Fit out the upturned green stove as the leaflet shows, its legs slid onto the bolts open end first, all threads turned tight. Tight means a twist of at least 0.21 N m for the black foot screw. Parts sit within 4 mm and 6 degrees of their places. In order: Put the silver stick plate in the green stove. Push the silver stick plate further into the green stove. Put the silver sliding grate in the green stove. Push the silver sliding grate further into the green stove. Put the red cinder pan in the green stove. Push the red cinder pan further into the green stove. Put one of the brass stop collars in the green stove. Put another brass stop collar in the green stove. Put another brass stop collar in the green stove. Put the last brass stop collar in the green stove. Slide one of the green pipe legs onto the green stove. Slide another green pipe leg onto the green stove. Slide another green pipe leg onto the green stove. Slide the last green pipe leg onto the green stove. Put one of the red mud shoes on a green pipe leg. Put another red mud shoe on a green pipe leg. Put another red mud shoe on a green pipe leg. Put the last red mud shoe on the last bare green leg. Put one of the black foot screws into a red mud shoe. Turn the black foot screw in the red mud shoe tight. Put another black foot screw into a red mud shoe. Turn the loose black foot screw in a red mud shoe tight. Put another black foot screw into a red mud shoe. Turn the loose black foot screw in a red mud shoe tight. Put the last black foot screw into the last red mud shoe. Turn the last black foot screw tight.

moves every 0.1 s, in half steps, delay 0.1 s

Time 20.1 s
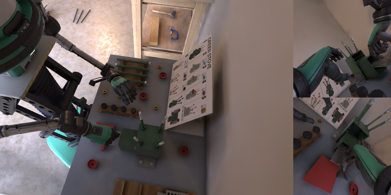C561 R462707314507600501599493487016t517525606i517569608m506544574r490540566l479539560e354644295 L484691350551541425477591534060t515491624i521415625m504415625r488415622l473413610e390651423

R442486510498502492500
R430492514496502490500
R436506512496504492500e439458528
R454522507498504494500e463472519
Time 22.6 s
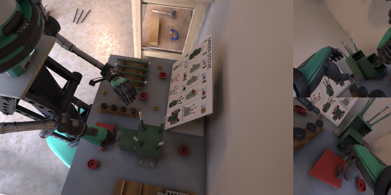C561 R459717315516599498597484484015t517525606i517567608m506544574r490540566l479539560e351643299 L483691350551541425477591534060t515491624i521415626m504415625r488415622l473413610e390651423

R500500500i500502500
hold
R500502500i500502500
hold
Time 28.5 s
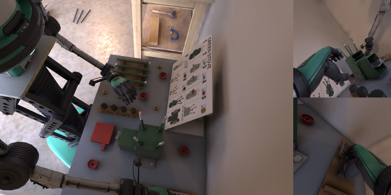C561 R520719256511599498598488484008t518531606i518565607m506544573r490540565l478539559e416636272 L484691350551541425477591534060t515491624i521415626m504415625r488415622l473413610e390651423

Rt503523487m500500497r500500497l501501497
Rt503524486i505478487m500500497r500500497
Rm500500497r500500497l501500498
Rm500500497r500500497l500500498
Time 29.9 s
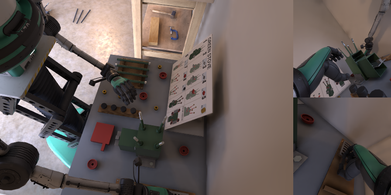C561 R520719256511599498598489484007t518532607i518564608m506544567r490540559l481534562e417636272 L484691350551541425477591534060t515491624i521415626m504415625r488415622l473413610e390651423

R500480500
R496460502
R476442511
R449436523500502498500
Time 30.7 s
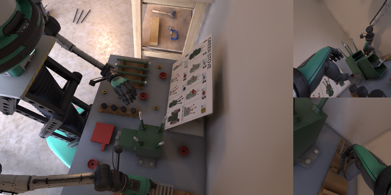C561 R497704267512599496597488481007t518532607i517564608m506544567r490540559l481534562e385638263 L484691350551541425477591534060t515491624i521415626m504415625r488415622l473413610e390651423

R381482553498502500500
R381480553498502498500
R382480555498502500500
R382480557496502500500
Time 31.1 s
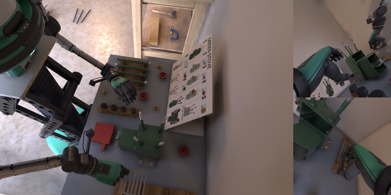C561 R471700278512599494597487480007t518532607i517564608m506544567r490540559l481534562e361634266 L484691350551541425477591534060t515491624i521415626m504415625r488415622l473413610e390651423

R384482559496504500500
R390482565e401466553
R420484586496502500500e428484568
R459486607496504500500e460514587
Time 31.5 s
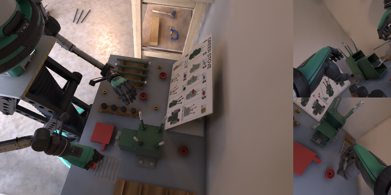C561 R449696293512599492597486478007t518532607i517564608m506544567r490540559l481534562e340628277 L483691350551541425477591534060t515491624i521415626m504415625r488415622l473413610e390651423

R509492616496504500500e505546596
R549496613496504500500e543566593
R573498596498502498500e564568580
R576500574e574556552
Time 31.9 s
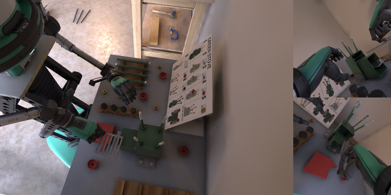C561 R456696317512599489596485475007t518532607i517564608m506544567r490540559l481534562e347641297 L484691350552541425477591534060t515491624i521415625m504415625r488415622l473413610e390651423

R561500538e565538518
R544498509e548522491
R522500495e526510485
Re508502492
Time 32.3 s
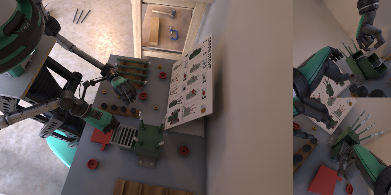C561 R466696321512599489596485476007t518532607i517564608m506544567r490540559l481534562e358647298 L484691350551541425477591534060t515491624i521415626m504415625r488415622l473413610e390651423

hold
R500496502498500498500
hold
R500498500
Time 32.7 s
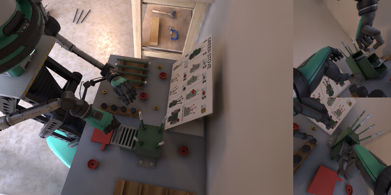C561 R466696321513599488596485476007t518532607i517564608m506544567r490540559l481534562e358647298 L484691350551541425477591534060t515491624i521415626m504415625r488415622l473413610e390651423

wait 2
R500498502
R502496504498500502500
R504494506498500504500
R506494506498502504500
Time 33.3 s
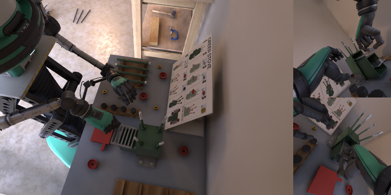C561 R467695322511599488596486476007t518532607i517564608m506544567r490540559l481534562e359647299 L484691350551541425477591534060t515491624i521415626m504415625r488415622l473413610e390651423

R508496502498502504500
R510496500
R510498500
R510498500500498498500
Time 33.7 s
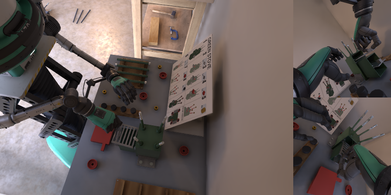C561 R469695322509599487596488475007t518532607i517564608m506544567r490540559l481534562e362648300 L484691350551541425477591534060t515491624i521415626m504415625r488415622l473413610e390651423

R510498500500496498500
R508498498500494500500
R508498494500492500500
R508498494500492498500
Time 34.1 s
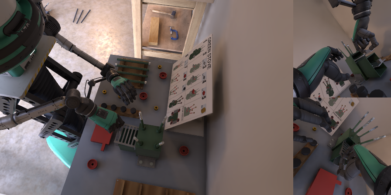C561 R470695322509599488597489478007t518532607i517564608m506544567r490540559l481534562e363649298 L484691350551541425477591534060t515491624i521415626m504415625r488415622l473413610e390651423

R508498494500494498500
R508498494
R508498494500496500500
R508498494
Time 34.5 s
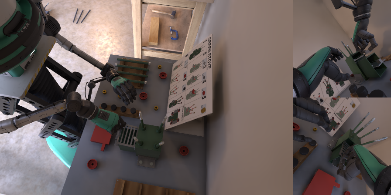C561 R472695320510599488598488482007t518532607i517564608m506544567r490540559l481534562e365649296 L484691350551541425477591534060t515491624i521415626m504415625r488415622l473413610e390651423

R510498494500498498500
R510498496500498498500
R508498496
R506500496498498500500
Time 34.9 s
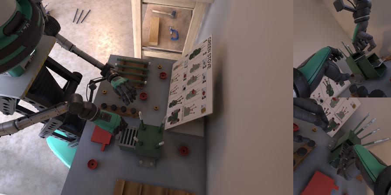C561 R474695319510599489598488484007t518532607i517564608m506544567r490540559l481534562e366649295 L484691350551541425477591534060t515491624i521415626m504415625r488415622l473413610e390651423

R504500496
hold
R500498500500500498500
hold
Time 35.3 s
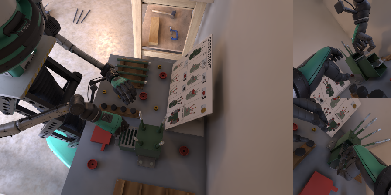C561 R475695318510599488598488485007t518532607i517564608m506544567r490540559l481534562e367649295 L484691350551541425477591534060t515491624i521415625m504415625r488415622l473413610e390651423

hold
R508498500
R520498497
R528500495
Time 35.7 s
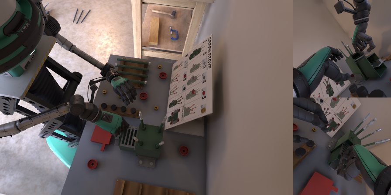C561 R476695318510599488598488485007t518532607i517564608m506544567r490540559l481534562e369650295 L484691350551541425477591534060t515491624i521415626m504415625r488415622l473413610e390651423

R530500495
R528498497
R522498497
R512498498
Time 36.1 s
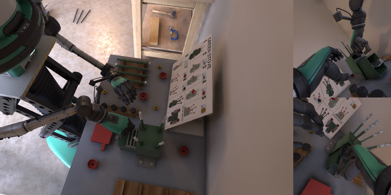C561 R482696317510599488598488485007t518532607i517564608m506544567r490540559l481534562e374651296 L484691350551541425477591534060t515491624i521415626m504415625r488415622l473413610e390651423

hold
hold
R500500500500500500500t502518490i504482490l500500501
Rt500507497i501493497l500500501
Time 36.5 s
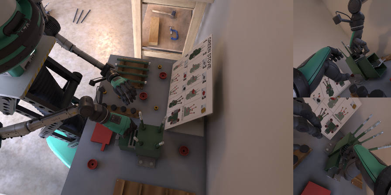C561 R483696317510599488598488485007t518532607i517564608m506544567r490540559l481534562e374651296 L484691350551541425477591534060t515491624i521415626m504415625r488415622l473413610e390651423

R500498500t500499500i500501500l501500500
Rt500498500l501500499
Rt500498500i500502500
Rt500497500i500502500
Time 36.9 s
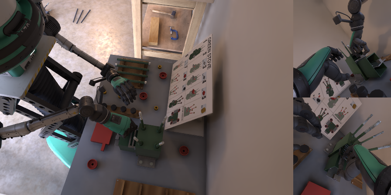C561 R483696317510599488598488485010t518530607i517566609m506544567r490540559l481533562e374651296 L484691350551541425477591534060t515491624i521415626m504415625r488415622l473413610e390651423

Rt499494500i499505499m500500502r500500502l500502499
Rt499492499i499506499m500500505r500500504
Rm500500506r500499504l499503497
Rm500500505r500500502l499503498
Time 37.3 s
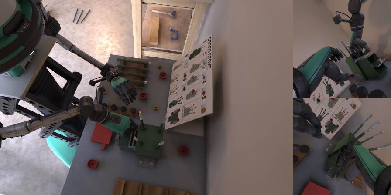C561 R483696317510599488598488485020t517522606i517572608m506543571r490540562l480536561e374651296 L484691350551541425477591534060t515491624i521415626m504415625r488415622l473413610e390651423

Rr500500502
Rr500500502
Rm500500501l500501500
Rr500500502
hold
R500498500
R500486500
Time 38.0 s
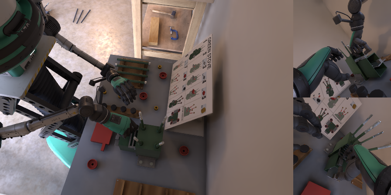C561 R483696317510599488598488485021t517521606i517572608m506543574r490540565l479538559e374651296 L484691350551541425477591534060t515491624i521415626m504415625r488415622l473413610e390651423

R496476500
R474476503504500504500
R450482507510500510500e466490485
R434490508512500512500e455486481
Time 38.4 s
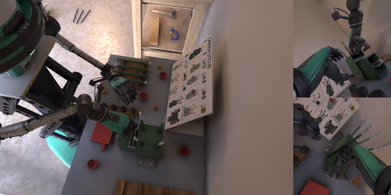C561 R479691318508599491598491484021t517521606i517572608m506543574r490540565l479538559e371650294 L484691350551541425477591534060t515491624i521415626m504415625r488415622l473413610e390651423

R430498508512500512500
R444514508510500510500
R462526505506500506500
R484536502504500504500
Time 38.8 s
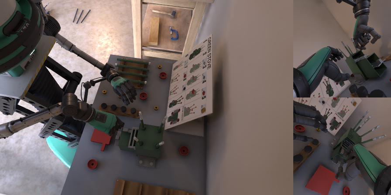C561 R466693320501600499599499484022t517521606i517572608m506543574r490540565l479538559e361647292 L484691350551541425477591534060t515491624i521415626m504415625r488415622l473413610e390651423

R502540500
R520526497
R530510495
R534502495
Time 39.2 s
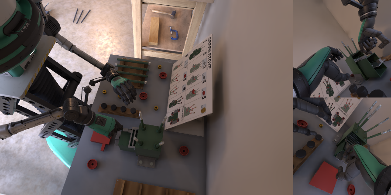C561 R467699320500600500599500484022t517521606i517572608m506543574r490540565l479538559e364648292 L484691350551541425477591534060t515491624i521415626m504415625r488415622l473413610e390651423

R532500495
R530500495
R524500495
R512500498
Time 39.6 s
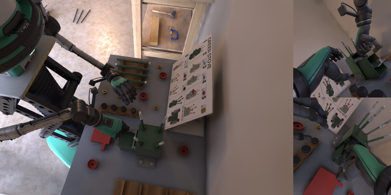C561 R475699319500600500599500484021t517521606i517572608m506543574r490540565l479538559e370649293 L484691350551541425477591534060t515491624i521415626m504415625r488415622l473413610e390651423

hold
Ri500501500
hold
R502500500
R504500500
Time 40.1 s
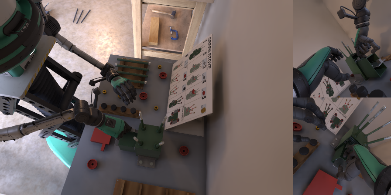C561 R475699318500600500599500484022t517521606i517573608m506543574r490540565l479538559e370650293 L484691350551541425477591534060t515491624i521415626m504415625r488415622l473413610e390651423

R506500498
R506500498
R508500498
R508500498
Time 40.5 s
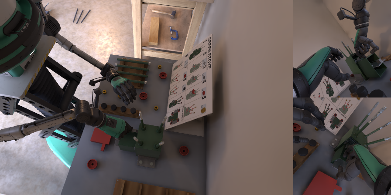C561 R477699318500600500599500484022t517521606i517573608m506543574r490540565l479538559e372650293 L484691350551541425477591534060t515491624i521415626m504415625r488415622l473413610e390651423

R510500498
R510500498
R500500500
R498502500500500500500
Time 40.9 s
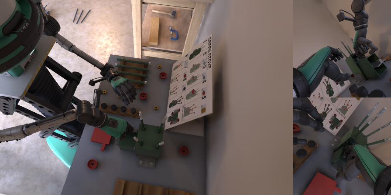C561 R477699318500600500599500484021t517521606i517571607m506543574r490540565l479538559e372650293 L483691350552541425477591534060t515491624i521415626m504415625r488415622l473413610e390651423

hold
hold
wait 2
R480468503
R462442505
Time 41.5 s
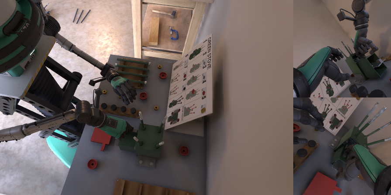C561 R477699318500600500599500484021t517521606i517572607m506543574r490540565l479538559e370650293 L484691350551541425477591534060t515491624i521415625m504415625r488415622l473413610e390651423

R470456505l500501500
hold
hold
hold
